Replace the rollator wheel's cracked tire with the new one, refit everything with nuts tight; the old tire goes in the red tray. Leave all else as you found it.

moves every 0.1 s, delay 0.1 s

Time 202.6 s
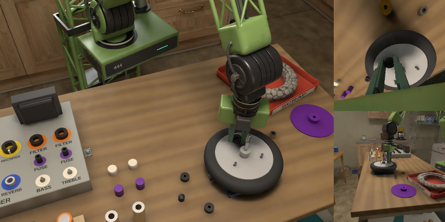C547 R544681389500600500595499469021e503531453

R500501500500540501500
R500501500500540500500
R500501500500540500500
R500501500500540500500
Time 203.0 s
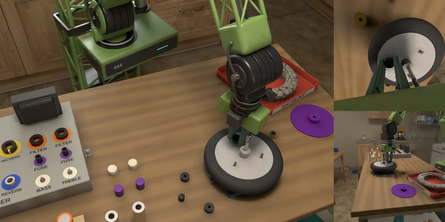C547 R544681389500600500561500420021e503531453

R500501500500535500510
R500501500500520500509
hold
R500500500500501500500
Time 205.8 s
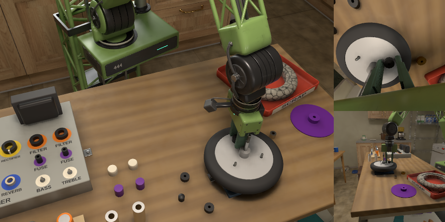C547 R544681389500600500467500594030e503531453

R500500500500460500500
R500500500500460500500
R500500500500460500500
R500500500500459500500
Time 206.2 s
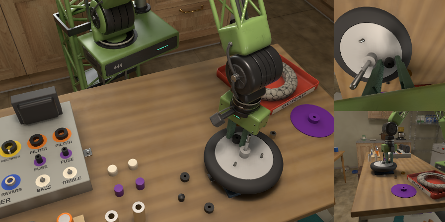C547 R544681389500600500419500559030e503531453

R500500500500459500500
R500500500500459500500
R500500500500459500500
R500500500500459500470
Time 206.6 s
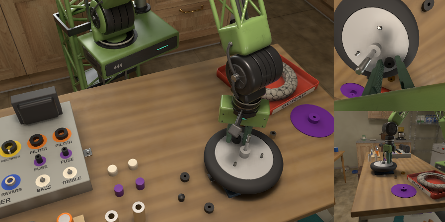C547 R544681389500600500400500501030e503531453

R500500500500469500500
R500500500500486500500
hold
hold
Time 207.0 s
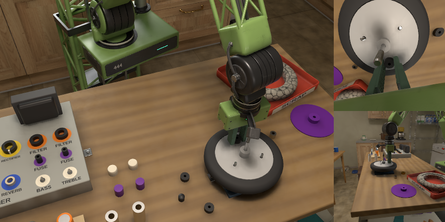C547 R544681389500600500406500466022e503531453

R500500500500500500500
hold
hold
R500500500500517500500
R500500500500535500500
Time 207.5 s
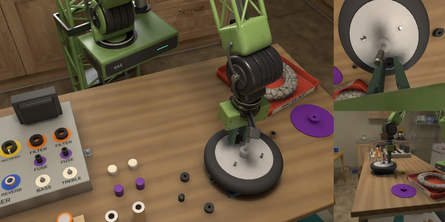C547 R544681389500600500403500475021e503531453

R500500500500541500500
R500500500500541500500
R500500500500542500500
R500500500500542500500
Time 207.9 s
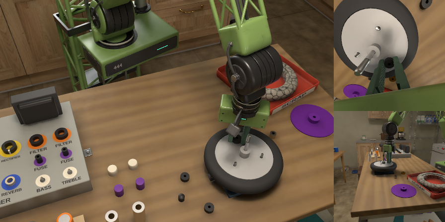C547 R544681389500600500407500537021e503531453

R500500500500540500500
R500500500500540500500
R500500500500540500500
R500500500500540500500
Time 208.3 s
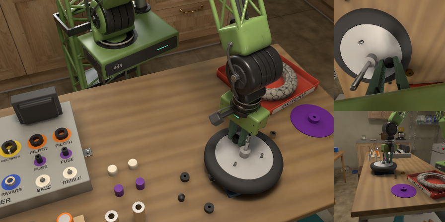C547 R544681389500600500444500583021e503531453

R500500500500540500500
R500500500500540500500
R500500500500540500500
R500500500500540500500
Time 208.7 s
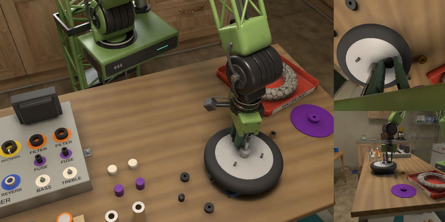C547 R544681389500600500502500600021e503531453

R500500500500540500500
R500500500500540500500
R500500500500540500500
R500500500500540500500
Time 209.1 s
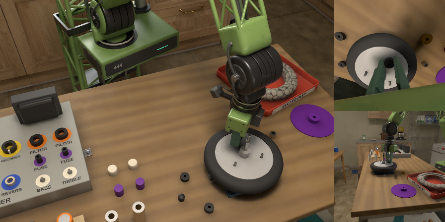C547 R544681389500600500558500581021e503531453

R500500500500540500500
R500500500500540500500
R500500500500540500500
R500500500500540500500
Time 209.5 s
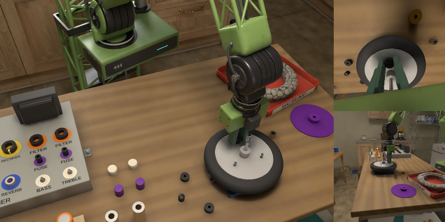C547 R544681389500600500594500534021e503531453

R500500500500540500500
R500500500500540500500
R500500500500540500500
R500500500500540500500
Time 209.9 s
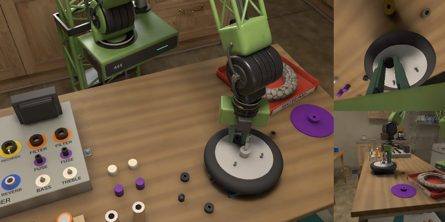C547 R544681389500600500597500475021e503531453

R500500500500540500500
R500500500500540500500
R500500500500540500500
R500500500500540500500
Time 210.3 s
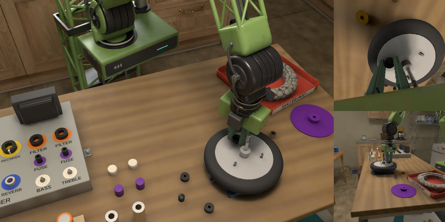C547 R544681389500600500565500424021e503532453

R500500500500540500500
R500500500500534500510
R500500500500518500509
R500500500500505500500
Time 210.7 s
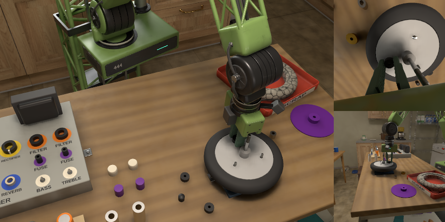C547 R544681389500600500525500403029e503532453

hold
R500500500500494500500
R500500500500478500500
R500500500500465500500
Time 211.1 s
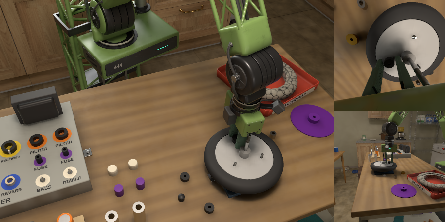C547 R544681389500600500538500407030e503532453

R500500500500461500500
R500500500500460500500
R500500500500460500500
R500500500500460500500
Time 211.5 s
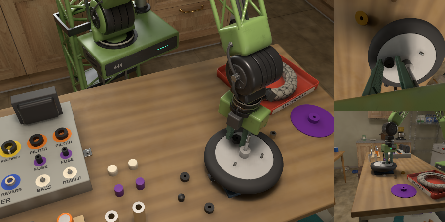C547 R544681389500600500583500445030e503531453

R500500500500460500500
R500500500500460500500
R500500500500460500500
R500500500500460500500
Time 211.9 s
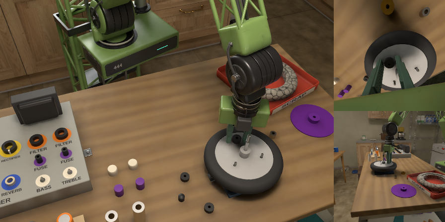C547 R544681389500600500600500502030e503531453

R500500500500460500500
R500500500500460500500
R500500500500460500500
R500500500500460500500
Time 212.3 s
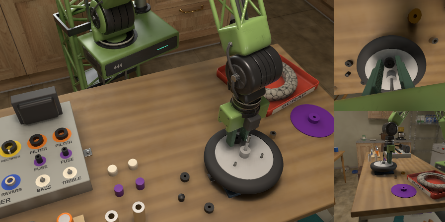C547 R544681389500600500581500559030e503531453

R500500500500460500500
R500500500500460500500
R500500500500460500500
R500500500500460500500
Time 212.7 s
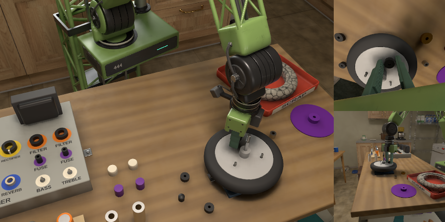C547 R544681389500600500533500594030e503531453

R500500500500461500500
R500500500500461500500
R500500500500460500500
R500500500500460500500
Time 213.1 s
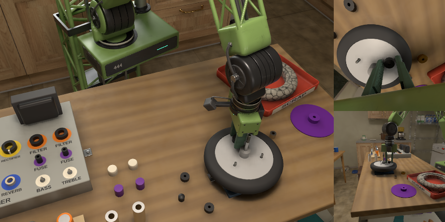C547 R544681389500600500474500597030e503531453

R500500500500460500500
R500500500500460500500
R500500500500460500500
R500500500499460500500
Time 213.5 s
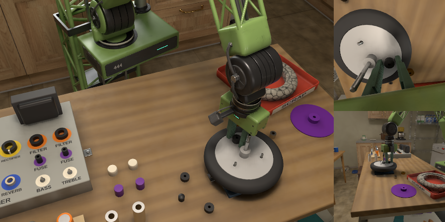C547 R544681389500600501424500565030e503532453

R500500500499459500500
R500500500500459500500
R500500500500459500500
R500500500500459500500
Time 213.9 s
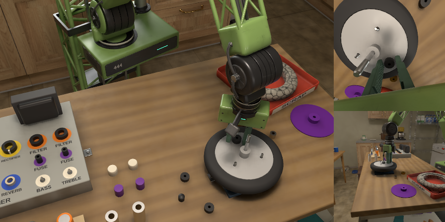C547 R544681389500600500400500509030e503531453

R500500500500459500470
R500501500500469500500
R500500500500486500500
hold
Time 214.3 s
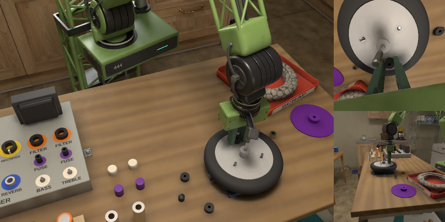C547 R544682389500600500406500466022e503532453

hold
hold
R500499500500517500500
R500499500500535500500
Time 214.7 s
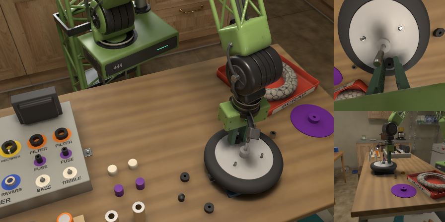C547 R544682389500600500403500475021e503532453

R500499500500541500500
R500499500500541500500
R500499500500541500500
R500499500500541500500
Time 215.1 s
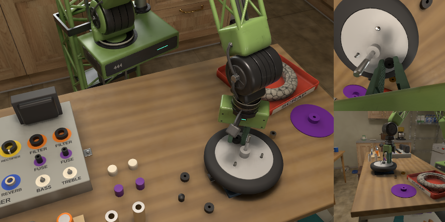C547 R544682389500600500407500536021e503532453

R500499500500541500500
R500499500500541500500
R500499500500540500500
R500499500500540500500
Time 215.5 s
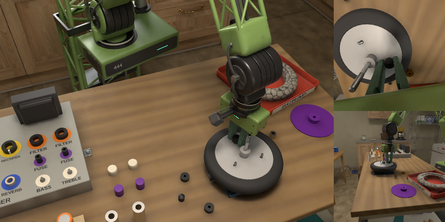C547 R544682389500600500445500583021e503532453

R500500500500540500500
R500499500500540500500
R500499500500540500500
R500499500500540500500
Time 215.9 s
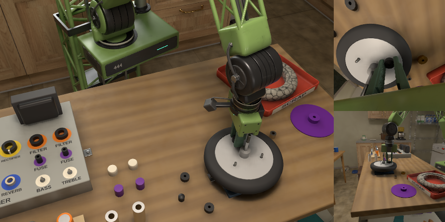C547 R544682389500600500502500600021e503532453

R500499500500540500500
R500499500500540500500
R500499500500540500500
R500499500500540500500
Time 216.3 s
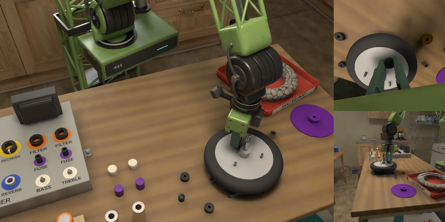C547 R544682389500600500558500581021e503532453

R500500500500540500500
R500500500500540500500
R500499500500540500500
R500499500500540500500
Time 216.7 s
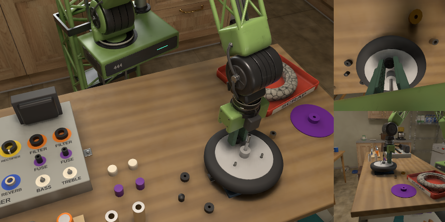C547 R544682389500600500594500534021e503532453

R500500500500540500500
R500500500500540500500
R500499500500540500500
R500499500500540500500
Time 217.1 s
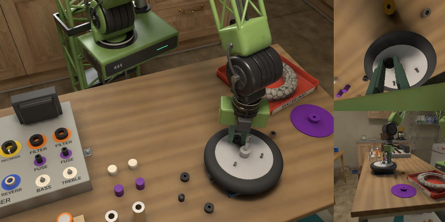C547 R544682389500600500597500475021e503532453

R500499500500540500500
R500499500500540500500
R500499500500540500500
R500500500500540500500
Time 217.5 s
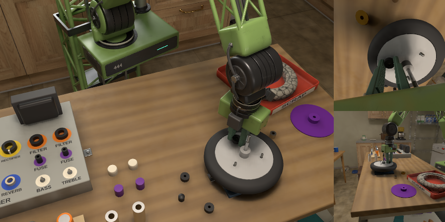C547 R544682389500600500565500424021e503532453

R500500500500540500500
R500499500500534500510
R500499500500518500509
R500500500500505500500
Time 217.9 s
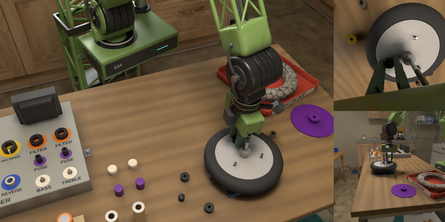C547 R544682389500600500525500403030e503532453

hold
R500500500500494500500
R500499500500478500500
R500500500500465500500
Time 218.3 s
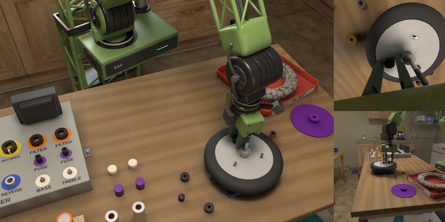C547 R544682389500600500538500407030e503532453

R500500500500460500500
R500500500500460500500
R500500500500460500500
R500500500500460500500
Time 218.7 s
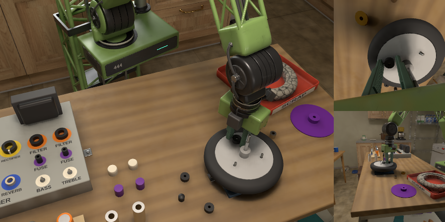C547 R544682389500600500584500445030e503532453

R500500500500460500500
R500500500500460500500
R500500500500460500500
R500500500500460500500
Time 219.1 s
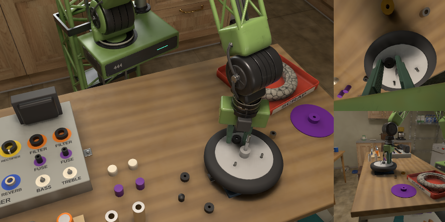C547 R544682389500600500600500503030e503532453

R500500500500461500500
R500500500500461500500
R500500500500460500500
R500500500500460500500
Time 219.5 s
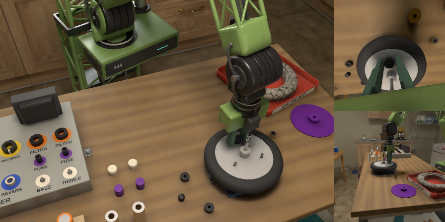C547 R544682389500600500581500558030e503532453

R500500500500460500500
R499500500500460500500
R500500500500460500500
R500500500500460500500
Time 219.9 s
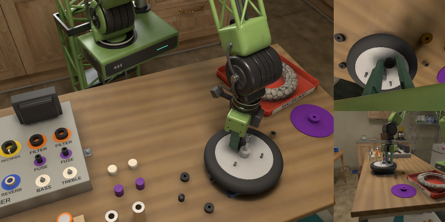C547 R544682389500600500534500594030e503532453

R500500500500460500500
R500500500500460500500
R500500500500460500500
R500500500500460500500
